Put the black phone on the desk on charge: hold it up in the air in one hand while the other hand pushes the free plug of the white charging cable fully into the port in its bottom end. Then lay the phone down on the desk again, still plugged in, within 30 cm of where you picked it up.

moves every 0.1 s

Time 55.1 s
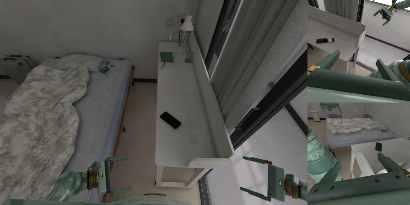C550 R594661287423547543529465589110e610597208 L475665290588540527527504404110e411608213

hold
R499500501501499498500
R498501504503498496500
R496502508507496492500
R494503513511493487500
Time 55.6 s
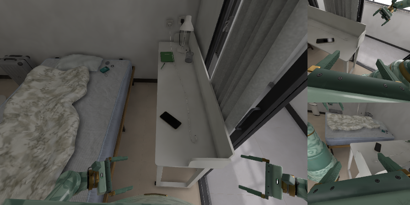C550 R593662289425550543522457588110e610597208 L475665290588540527528504404110e411608214

R491504517514491483500
R490505519516489480500
R489506521516487478500
R489505522516486478500
R490505521516486478500
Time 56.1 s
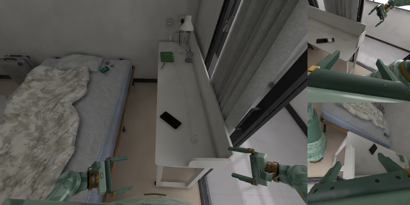C550 R588665300437564544481433571110e606602211 L476665290588540527528504404110e411608214

R490506521515485477500
R489506521514484477500
R489505521513483478500e490509513
R490505521512483478500e490509515
R490505521510482477496e493507516
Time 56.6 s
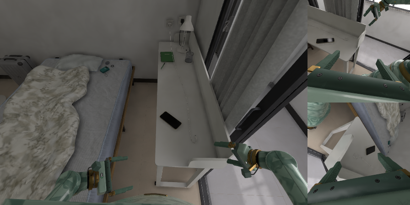C550 R582668312453577544435436541110e601606218 L476665290588540527528504404110e411608213

R490505521509481478500e494506518
R490505521509481478494
R490505520508480478500
R490504520507479478500
R490505520506479478500
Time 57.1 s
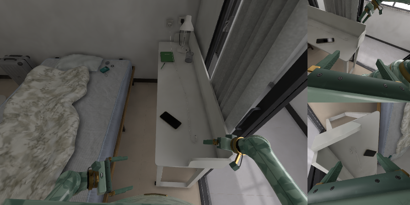C550 R577671323470586541406467502104e598609229 L476665290588540527528504404110e411608213

R490505521505479479500
R490504521504478479500
R490504520502478479500
R490504520501478479500
R490504521501477480500
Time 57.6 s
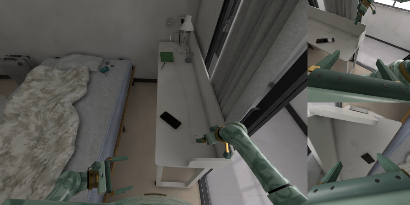C550 R572673334489592537408505461104e594609243 L476665290587540527528504404110e411608213

R491504519500479481500
R491503516499481483500
R493501513499485487500
R496501509499490492500
R498500504499495496500
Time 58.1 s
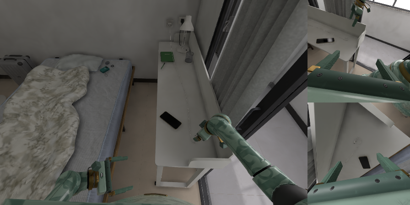C550 R568675341502594534426524437104e589607255 L476665290588540527528503404110e411608213

R499500501
hold
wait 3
L500501500
L500502500e496501502
L500504500e494502502
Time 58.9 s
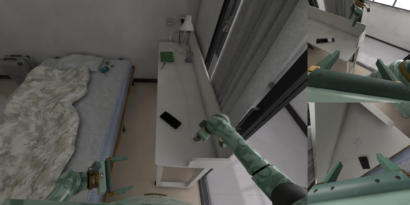C550 R568675342502594534426524437104e589607256 L475665290588540527528504404110e410608214

L500505499e494504502
R500499500e501508498 L500506499e495505502
Re501509498 L500507500e495506502
Re502509498 L500508500e496508502
Re503510499 L500510500e497509502
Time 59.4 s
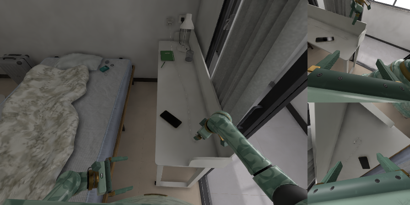C550 R568670341502594534426524437104e590607255 L476665289588540527527504404110e408607215

R500499500e503511499 L500511500e496510502
Re503512499 L500512500e496511502
Re503513499 L500513500e496512502
R500499500e503514499 L500515500e497514502
Re503515500 L500516500e497515502
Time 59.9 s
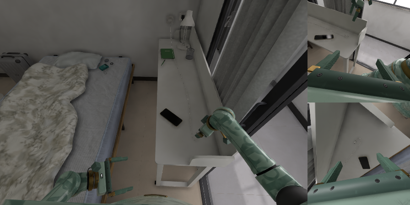C550 R568663341502594534426524437104e591607254 L476665289588540527528503404110e406607216

Re503516500 L500517500e496516502
Re503517501 L500517499e496516502
Re503518501 L500518499e496517502
Re503518502 L500519500e497518502
Re503519502 L500520500e498519502
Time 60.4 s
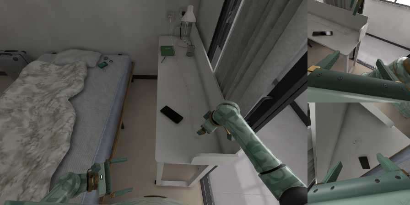C550 R568653340502594534426524437104e593606254 L476665288588540527528504404110e404606216

Re502519503 L500521500e497519502
Re502520503 L500521500e497519502
Re502520504 L500522499e498520502
R500499499e502520504 L500522499e498520502
Re502520505 L500523500e498520502
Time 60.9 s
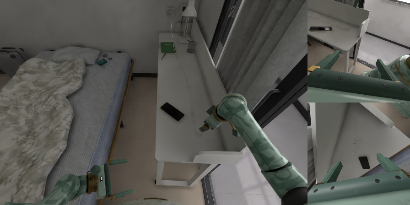C550 R568642338502594534426524437104e594606254 L475665287588540527528504404110e403605215

Re501520506 L500523500e499521503
Re501520507 L500523500e499521503
Re501519507 L500523500e499521503
Re501519508 L500522500e498520502
Re501519508 L500521500e498520502
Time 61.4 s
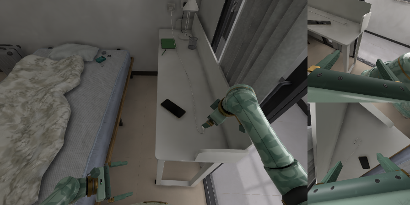C550 R568630336502594534426524437104e594604256 L475666284588540527528504404110e402605215

Re500519509 L500521500e498520502
R500500500e501518510 L500521500e498519502
Re501518510 L500520499e498519502
Re502517511 L500520499e498519502
Re503516512 L499521500e498519502
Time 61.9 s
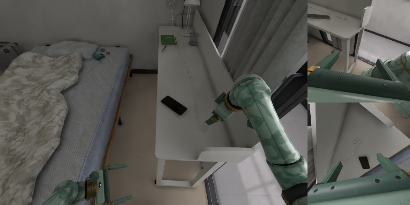C550 R568619334502594534426524437104e595603259 L475666282588540526527504404110e401604213

Re505515512 L499521500e498519503
Re507513513 L500520500e498519502
Re510511514 L500520500e498519502
R500500500500500500500e513508514 L500521500e498519503
R500500500e517504514 L500520500e498519503
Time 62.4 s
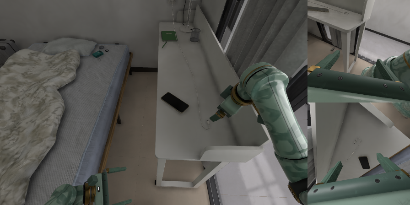C550 R568608330502594534426524437104e599598262 L475666278588540527527504404110e400603211

Re519502515 L500520500e498518502
R500500499500500500500e520500515 L500519499e498518502
Re520498515 L500519499e497518502
Re519497515 L500518500e497518502
R500500500e517497515 L500517500e496517502
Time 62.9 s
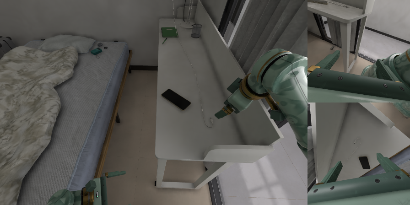C550 R567596326502594534426525437104e609586266 L475665274587541527527504404110e398601208

R500501500e515497513 L500516500e496516502
Re512497511 L500515500e498514502
Re509498509 L500513500e499512502
Re507498508 L500512499e499511502
Re506499508 L500512499e499510502
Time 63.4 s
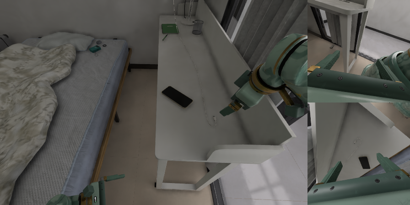C550 R567588322502594534426525437104e615576268 L475664270588540527527504404110e397599205

Re506499507 L500511500e499510502
Re505499506 L500509500e499509503
L500508500e499507502
R500501499 L500507500e499506502
L500506500e499505502
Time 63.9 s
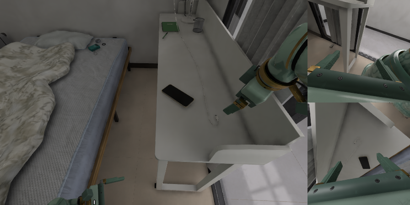C550 R567583320502594534426525437104e618570269 L474664268588540527527504404110e396598204

L500504500e499503502
L500503500e499502501
hold
hold
R500500500
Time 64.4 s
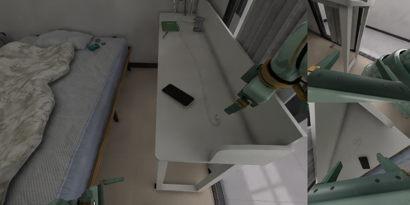C550 R567581319502594534426524437104e618568269 L474664268587540527527504404110e395598204

hold
hold
R497498504
R493496510499499501500
R488494519499499502500e491491515
R483493527499499503500e487488520
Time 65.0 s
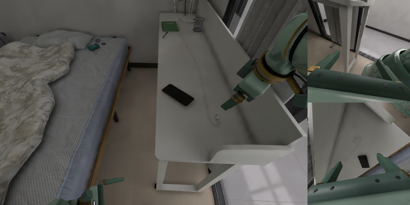C550 R564580324500594533426523436104e616567273 L474664268587540527527504404110e396598204

R478496535499499504500e482489524
R474500540499498505500e476494524
R474507541499498505500e470505522
R475514540499498505500
R475522538499498505500
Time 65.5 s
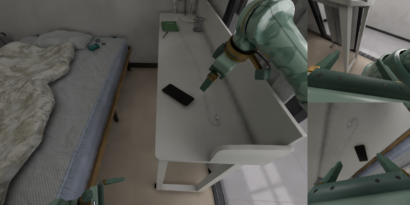C550 R552582344492595530427515434104e602566285 L474664268588540527527504404110e396598204

R477527537499498504500
R478531534499498504500
R480535531500499504500
R481538529500499504500
R483540527500499504500
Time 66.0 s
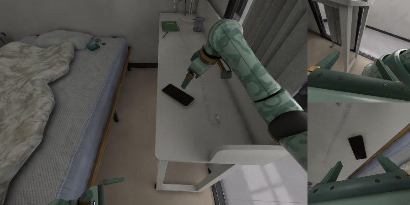C550 R541599362484595526428507431104e583575290 L474664268587541527527504404110e396598204

R484542525500499504500
R486543522500499504500
R488540518500498504500
R490535514500499503500
R494525510500499502500
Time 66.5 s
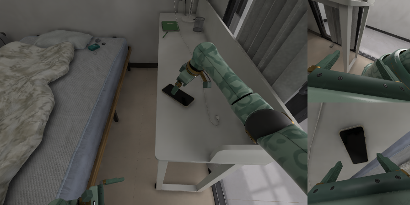C550 R534620373477594524429501429104e571576292 L474664268587541527527504404110e395598204

R496516506
R498508503
hold
hold
hold
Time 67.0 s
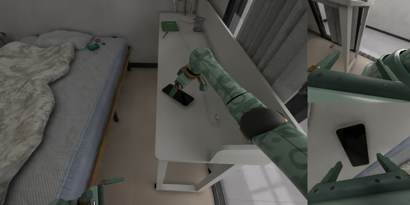C550 R533625375476594524430500429104e568576293 L474664268588540527527504404110e396598204

R499504502500500501496
R497510505500500501489
R495515507
R495517507
R497516504
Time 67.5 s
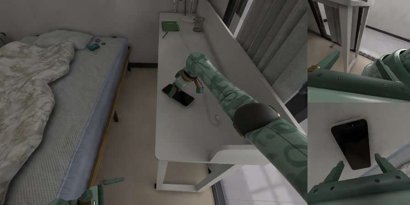C550 R531631377475594524430500429093e563573294 L474664268588540527527504404110e396598204

R500513502
R500510500
R500507500
hold
R500501500
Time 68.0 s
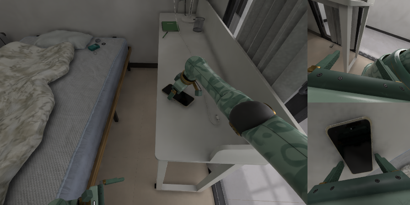C550 R531635378475594524430500429093e560572295 L474664268588540527527504404110e396598204

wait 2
R500501500500501500460
R500501500500501500460
R500501500500500500460
R500501500500500500490
R500501500500500500490
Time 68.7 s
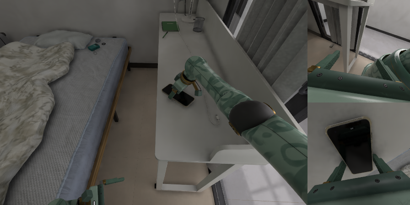C550 R531635378475594524429500429080e560571295 L474664268588540527527504404110e396598204

R500501500500500500490
hold
hold
R500501499
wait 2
R500497499 L501495503501500500500
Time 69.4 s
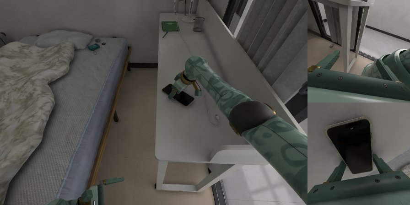C550 R531635378475594524429500429080e560572295 L474664268588540527527504404110e396598204

R500492498500501500500 L503489507502501501500
R499482497500503500500 L505480513504501502500
R500475496500505499500 L507473518506502503500
R500468494499509499500 L509465523508503503500
R500467493498513499500 L511460527509503504500
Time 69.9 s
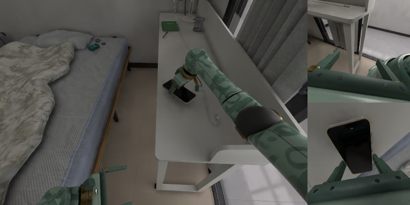C550 R531624376479594526422500437080e565575293 L478650277587542528524515404110e390596211

R500468492497518499500 L511458528509503504500
R501470491496523499500 L511459528509503504500e493499524
R501472490495525498500 L511459529510503504500e500504521
R501475489494525498500 L512458529511503505500e504507521
R500478487492525498500 L512458529511504505500e506508524
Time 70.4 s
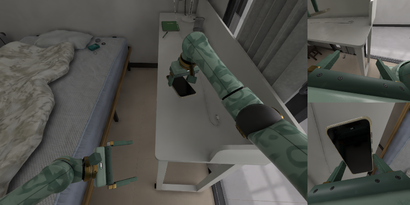C550 R532610371493597523403499475080e565574294 L484628293585544531516534407110e387595224

R500481486491525498500 L512459529511504505500
R500483486491525499500 L512460529511504506500
R500484485491525500500 L512460529512504506495
R500486484490526501500 L512460530513505507500
R499488484490526502500 L513460530514506507470
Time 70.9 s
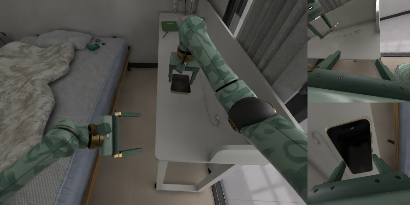C550 R531602363501600508402499522080e559570296 L491607309582547533503555417091e392599243

R498490484491525503500e498494502 L513460530515506508500
R498491484492525503500e508492503 L514461530516507509470
R498492484492525504500e517490504 L515462530518508510500
R498494484491525505500e522488504 L515465530520508511496
R497495484492525506500e526489503 L515469528521509513500
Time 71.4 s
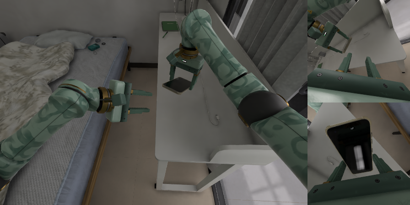C550 R530599355495600494422499563080e565566297 L499587326578550538480577440042e400594268

R496495484493525507500e528490501 L514475525522510514500
R495496484493522507500e526491500 L513483520521510514500
R494497486494519506500e523491500 L510489514518509512500
R494498490496514504500e516495499 L506494509513506508500
R495498493498509503500 L504498505508504505500
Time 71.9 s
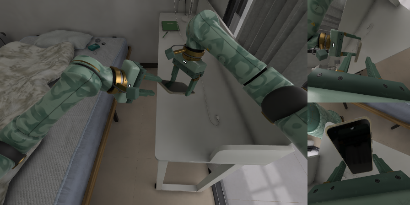C550 R528597348483598490448500585080e577562297 L504580334574553542456585471042e408587282

R497498495 L502499501504502503500
hold
hold
hold
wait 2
R500497499
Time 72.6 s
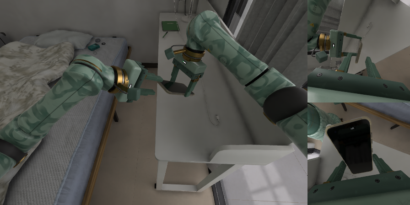C550 R527597348482598490449500586080e578562297 L505580334573553543454585473042e408586283

hold
L500499498
hold
hold
L503503503
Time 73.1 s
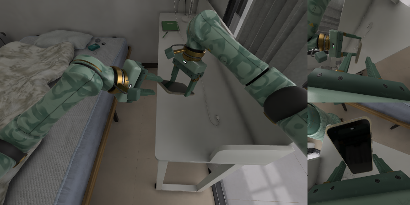C550 R527597348482598490449500586080e578562297 L505580334573553543454585473042e408586283

L507506507500500500497
L513509510500499500500
L516511512501499500492
L518513512
L519514511500500500497
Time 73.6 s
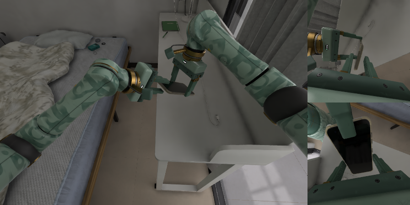C550 R527597348482598490449500586080e578562297 L513587340573553543454585473028e415589284

L516511509
L511507506
L505503502
hold
hold
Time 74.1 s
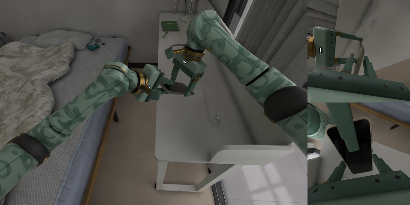C550 R527597348482598490449500586080e578562297 L517589343573553543454585473028e421591285

L500499500500500500472
hold
hold
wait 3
R500499500500500500518
hold
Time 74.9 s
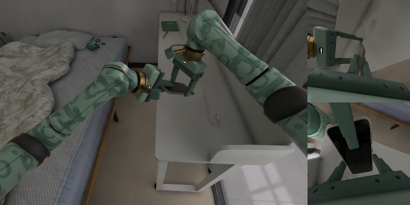C550 R527597348482598490449500586080e578562297 L517589343573553543454585473010e421590285

hold
L500498499
hold
hold
hold
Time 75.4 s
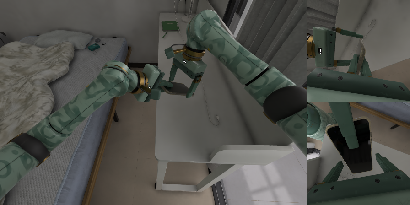C550 R527597348482598490449500586098e578562297 L517590343573554543454584472010e421590285

R499497499e505489500 L500500500e501500496
R499492498e508477500 Le502498494
R500487499e507470499 L500499499e501493492
R501485499e504469498 Le500490490
R500482499e502468496 Le500488489
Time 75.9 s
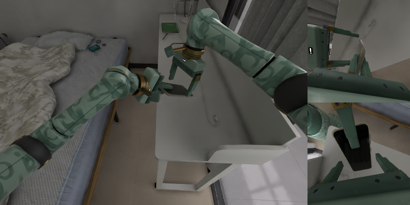C550 R527597350482598490449500586098e580556299 L517595345573554543454584473010e421593284

R500480499e499469496 Le501486488
R500480499e498470495 Le501485488
R499481499e497472496 Le501485489
R500483500e497475496 L500499499e501487490
R500485500e497479497 Le501488492
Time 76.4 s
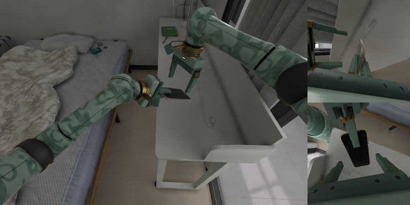C550 R528597354482598490449500586098e579550301 L517605349573554543454584473010e422596283

R500488500e497484497 L500498499e501490494
R500493499e498489498 Le500493496
R500497499e500494499
R500499500
hold
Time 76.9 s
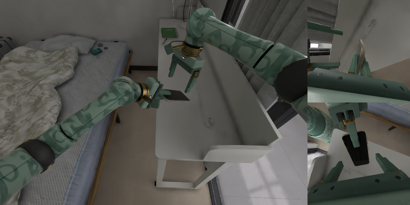C550 R528598355482598490449500586098e578548301 L517608350573554543454584472010e422595282

hold
hold
R505499498501498500500
R513500496501496500500
R524501494502493499500 L500499500501500498500
R533502492504489499478 L500499500502501497500
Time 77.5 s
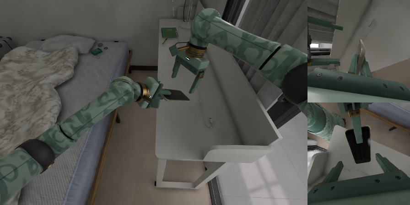C550 R533598354483598490444499583098e583549300 L517608351573553543455585473010e422595282

R542505489505486499500 L499501500503504495500
R547509488505484499466 L500502500503506492500
R548514488505482498500 L499502501504507490500
R546519489504481497484 L498502502505507488500
R542525490505480497500 L498503503505507488500
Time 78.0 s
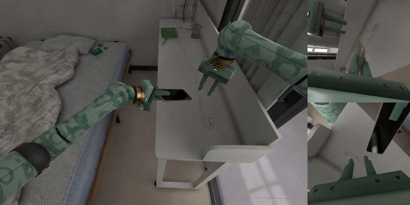C550 R557604348488599495422493562030e602554290 L517609351585538537466592483010e419596280

R537532491505479497500 L498503503505507488500
R532538492505479496500 L498503502505507488500
R526542494505479496500 L497502502505507488500
R518545496504478496500 L497502502505508488500
R513547498504479496500 L497502502505507488500
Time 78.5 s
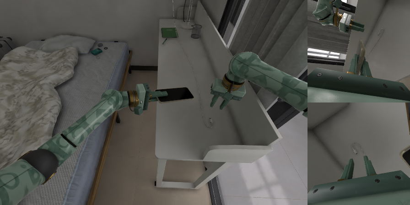C550 R572625345495600501404495526030e610566281 L515612353595516527485599494010e425601277

R508544499504481496500 L498502501504506489500
R505538499504483496500 L498501500504506491500
R502527499503487497500 L499500500503504493500
R500517500502492498500 L499500500502502495500
R500507500
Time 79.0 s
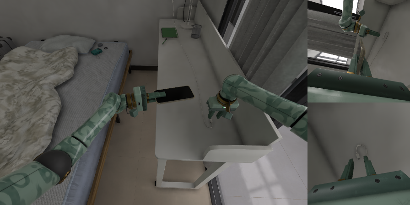C550 R575643345500600505400500499030e607574278 L514613353598500519500600500010e432602277

hold
hold
hold
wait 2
L500498500
hold
